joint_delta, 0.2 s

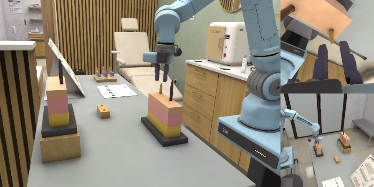R joints 13 15 4 111 -18 63 -71, 480 -73 182, 0 0 -100, 71 -71 0, 19. Torso joints 504. Camera 832 620 360, -34 -89 -30, -94 35 3

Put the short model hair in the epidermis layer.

R518448496510489552459540
